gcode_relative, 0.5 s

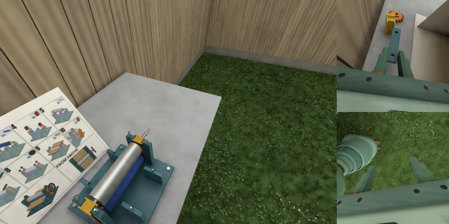R 321 -422 304, 1 1 -100, 39 -92 0, 76. L 473 569 69, 72 -42 -55, -50 -86 0, 21. Base. Head -6 43. Camera 154 -8 565, 73 -7 -68, -10 -100 0

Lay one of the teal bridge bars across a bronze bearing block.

T2 G91 G1 X13.6 Y-23.2 Z125.7 A0.8 B-1.1 C-9.1 S0.5
